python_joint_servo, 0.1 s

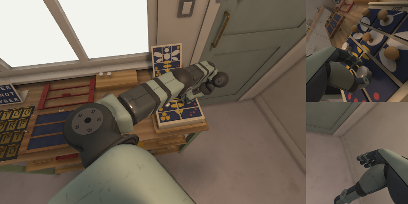R joints 153 -12 -61 124 -57 -9 -17, 430 -357 359, 0 0 -100, 100 0 0, 81, tips 13 -10 103, 18 89 104, 3 90 105, -11 90 102. L joints 85 -3 -8 24 -81 -103 -132, 508 194 103, -1 -1 -100, 78 -62 0, 21, tips 16 -22 104, 20 -56 105, 5 -56 105, -9 -36 47. Torso joints 797. Base. Head 47 58. Camera 102 50 715, 36 38 -85, 73 -69 0
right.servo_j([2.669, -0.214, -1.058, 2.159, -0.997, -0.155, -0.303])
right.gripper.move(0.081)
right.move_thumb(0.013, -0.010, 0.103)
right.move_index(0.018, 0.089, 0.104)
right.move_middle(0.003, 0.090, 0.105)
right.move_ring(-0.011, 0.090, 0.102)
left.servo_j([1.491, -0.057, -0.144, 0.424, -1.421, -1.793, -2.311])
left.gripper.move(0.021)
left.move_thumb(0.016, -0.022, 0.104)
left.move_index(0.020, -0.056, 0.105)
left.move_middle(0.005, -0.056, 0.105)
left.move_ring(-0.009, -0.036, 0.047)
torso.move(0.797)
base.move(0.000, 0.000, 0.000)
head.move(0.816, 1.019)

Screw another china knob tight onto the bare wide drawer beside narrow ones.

right.servo_j([2.666, -0.212, -1.057, 2.159, -0.996, -0.151, -0.305])
left.servo_j([1.494, -0.070, -0.174, 0.430, -1.405, -1.760, -2.330])
left.gripper.move(0.008)
left.move_thumb(0.016, -0.021, 0.104)
left.move_index(0.020, -0.057, 0.105)
left.move_middle(0.005, -0.056, 0.104)
torso.move(0.798)
head.move(0.814, 1.018)
